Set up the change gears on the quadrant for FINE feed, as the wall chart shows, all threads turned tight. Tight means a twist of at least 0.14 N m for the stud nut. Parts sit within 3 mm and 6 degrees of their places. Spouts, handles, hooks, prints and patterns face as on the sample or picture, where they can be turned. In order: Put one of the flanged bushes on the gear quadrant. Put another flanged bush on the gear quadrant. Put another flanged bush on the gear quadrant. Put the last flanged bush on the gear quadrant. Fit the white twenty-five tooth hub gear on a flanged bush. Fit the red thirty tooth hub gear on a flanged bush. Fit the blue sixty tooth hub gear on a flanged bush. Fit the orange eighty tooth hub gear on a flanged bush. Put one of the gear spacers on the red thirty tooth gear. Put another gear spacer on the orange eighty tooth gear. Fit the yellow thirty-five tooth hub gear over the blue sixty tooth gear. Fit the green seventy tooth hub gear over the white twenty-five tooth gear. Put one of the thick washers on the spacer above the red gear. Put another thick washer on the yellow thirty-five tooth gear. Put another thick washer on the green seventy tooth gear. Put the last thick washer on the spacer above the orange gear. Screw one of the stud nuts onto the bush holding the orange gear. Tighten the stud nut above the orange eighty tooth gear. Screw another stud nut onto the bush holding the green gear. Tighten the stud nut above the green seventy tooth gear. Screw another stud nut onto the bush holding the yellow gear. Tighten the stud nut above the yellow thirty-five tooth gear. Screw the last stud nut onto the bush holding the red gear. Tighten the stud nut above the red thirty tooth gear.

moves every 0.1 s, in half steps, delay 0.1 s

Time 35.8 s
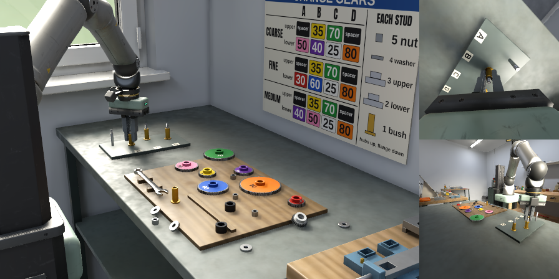C518 R441617611500600500406500534013e428511535

hold
hold
hold
R502502499
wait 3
R500502500500500500510
hold
hold
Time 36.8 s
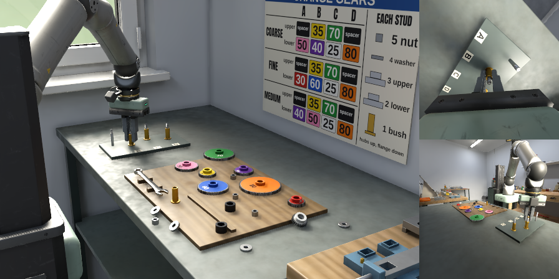C518 R441617611500600500406500534023e428511535

hold
R500492500
R500474500
R500456500
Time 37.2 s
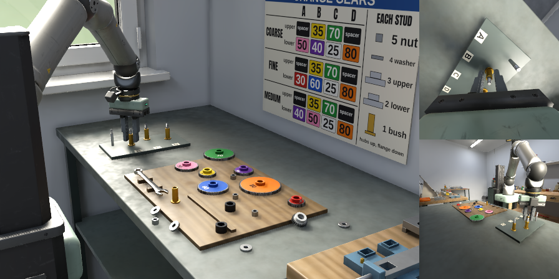C518 R441616611500600500406500534023e427510535

R502440499
R507440486500498500505
R516452461500496500500
R525470435500492500500
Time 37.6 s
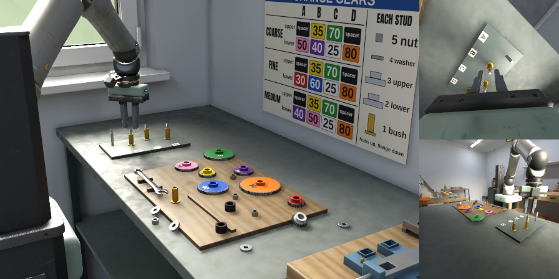C518 R442604609500600500406500533028e427502528

R535484413500490500500
R540494400500488500500
R541498398500488500500
R539500398498488501500
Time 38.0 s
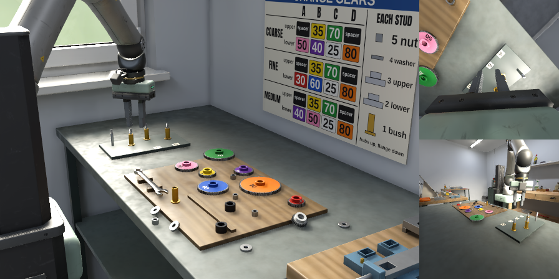C518 R450601589500600501403500525028e430490515

R541500398498488501500
R541500398500488500500
R540500396500488500500
R541500398498488501500
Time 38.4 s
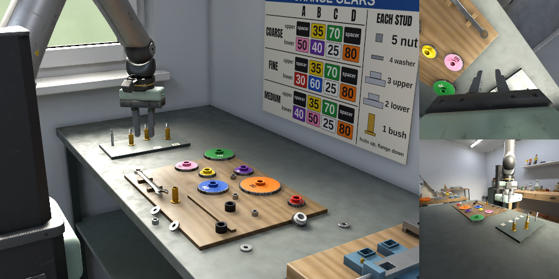C518 R459601566500600501401500516028e432482501

R541500398498488501500
R541500398500488500500e510478441
R541500398500488500500
R543502397498488501500
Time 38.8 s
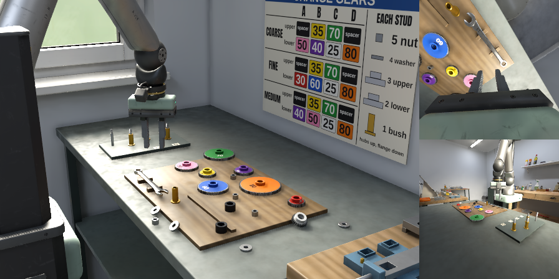C518 R468601543500600501400500506028e434477488

R541506398497488499500
R540510400499488498500
R537516408500488500500
R530520427500490500500
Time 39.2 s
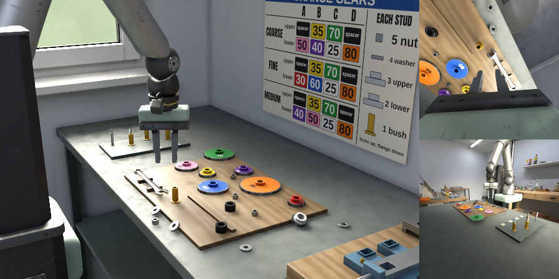C518 R477603521500600501400500497028e435475479

R519524453500492500500
R509520476
R503510492
hold
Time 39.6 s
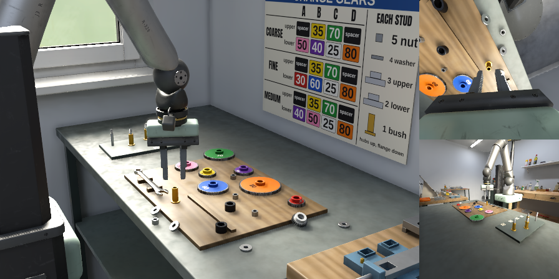C518 R481607511500600501400500492028e438476478

hold
hold
hold
R501518502
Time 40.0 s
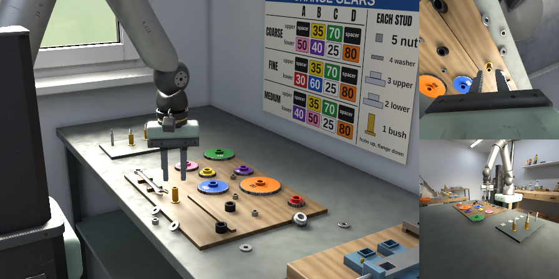C518 R481607511500600501400500492028e438476478

R500536500
R500544500498500501500
R500540500
R500528500
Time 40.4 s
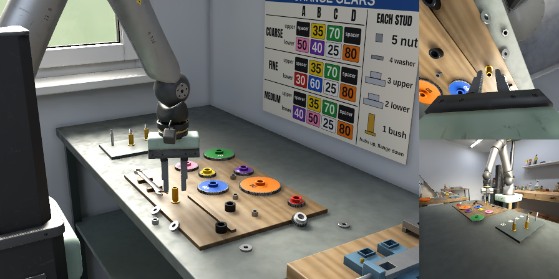C518 R481616512500600500400500492028e445480482

R500514500
hold
R500502500
R500500500500500500472
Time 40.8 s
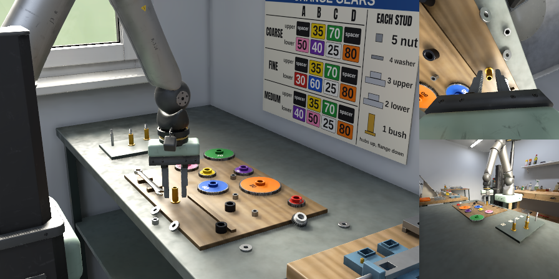C518 R481618512500600500400500492028e446481483

hold
R500500500
hold
R500498500
R500484500
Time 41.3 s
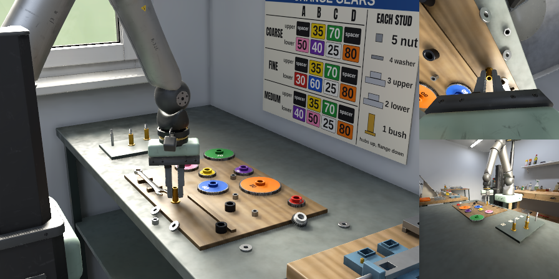C518 R481618512500600500400500492013e446481483

R499464503
R493444509
R486434523
R474440550
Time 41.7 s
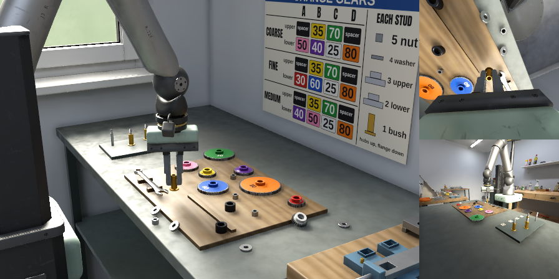C518 R479606514500600500400500493013e437476479

R461456576
R452474590e482498519
R449486594
R449494594
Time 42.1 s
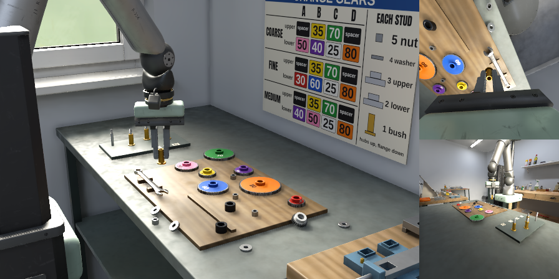C518 R470599533500600500400500493013e432475483

R447500594
R449500596
R449500596
R449500594
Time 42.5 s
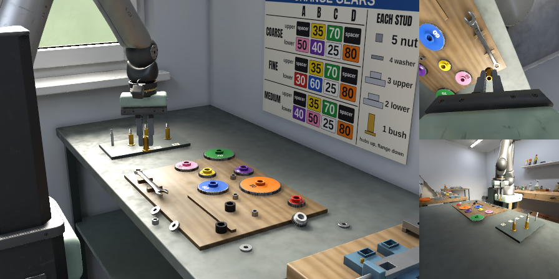C518 R458599554500600499400500492013e431478494

R449500594
R448500596
R447500594
R449502594e495532554
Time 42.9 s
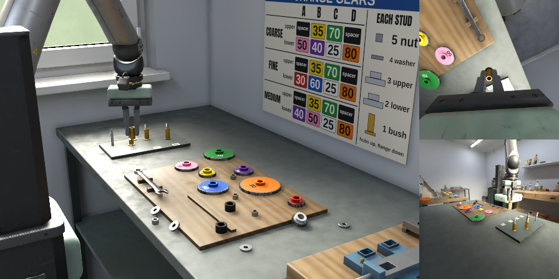C518 R446599575500600499400499493013e429484507

R449502596e494536557
R448502596e488540559
R449502594e484542559
R453504588e483544557
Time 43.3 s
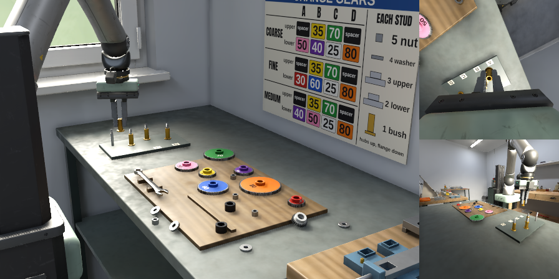C518 R435600596499600499400499492013e427493520

R458508579502500499500e483544553
R468510557
R480510535
R492506517
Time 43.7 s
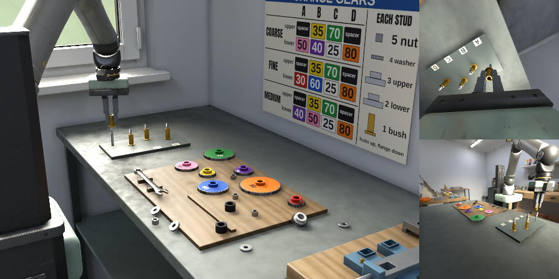C518 R427602609500600500400500492013e424501529

hold
hold
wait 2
R499502498
R499506498
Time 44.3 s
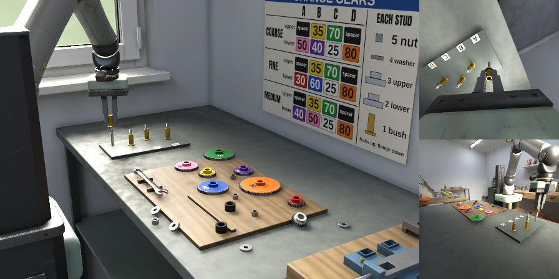C518 R427602610500600500400500492013e424502529

R500510500
R500512500
R500512500
R500510500
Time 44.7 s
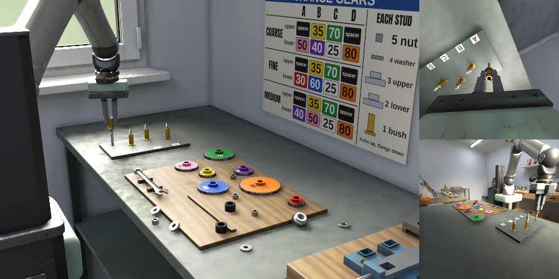C518 R427604610500600500400500492013e424502530

R500510500
R500510500
R500512500
R500512500
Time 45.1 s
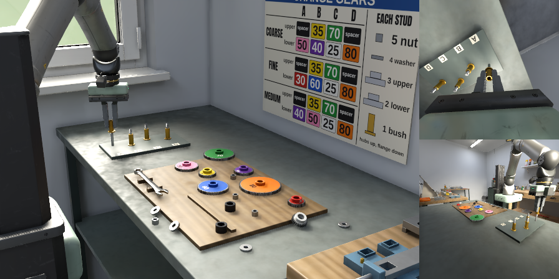C518 R427607610500600500400500492013e424503531

R500512500
R500512500
R500510500
R500510500
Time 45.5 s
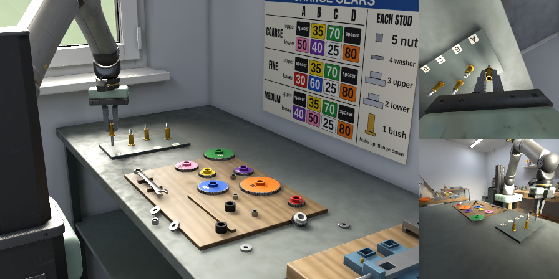C518 R427609610500600500400500492013e424505532

R500510500
R500512500
R500512500
R500510500
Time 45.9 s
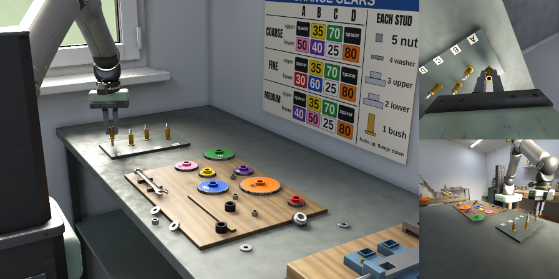C518 R427612610500600500400500492013e424506533

R499510498
R499512498
R500512500
R500510500
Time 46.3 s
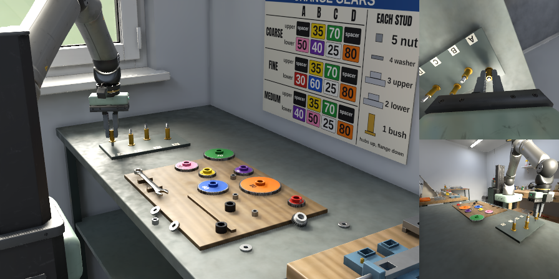C518 R427614610500600500400500492013e424507534

R500510500
R500512500
R500510500
R500506500
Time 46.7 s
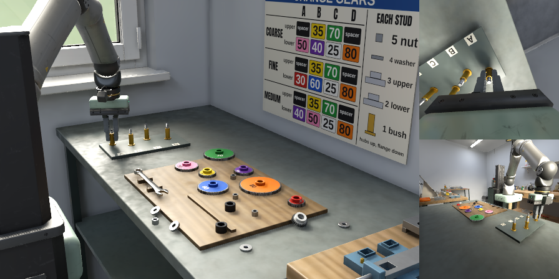C518 R427617610500600500400500492013e425508534

hold
hold
R500500500500500500510
hold
hold
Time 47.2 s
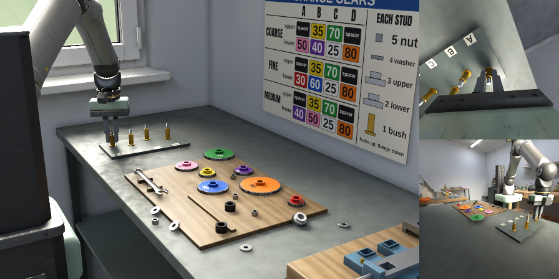C518 R427617610500600500400500492023e425508534

hold
R500494500
R500478500
R500460500
R500444500
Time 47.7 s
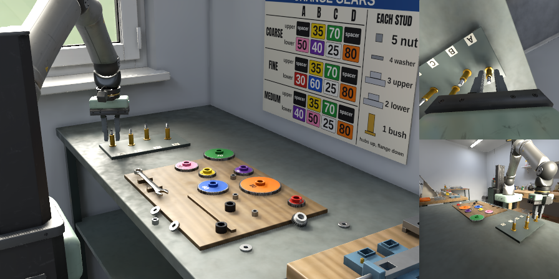C518 R427614610500600500400500492023e424506533

R508442492500500500514
R520452481498502501500
R537468460499506503500
R555482442500508504500
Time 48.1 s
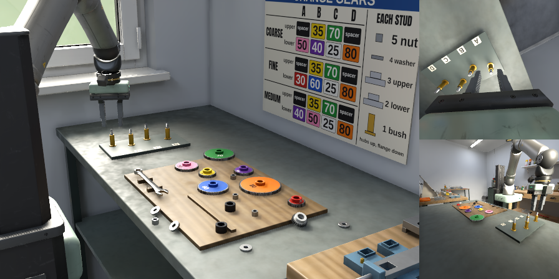C518 R430603607499600500400499494037e426499526

R568490430501512506500
R571496426501516506500
R570500424501516506500e540472446
R572500424501516508500
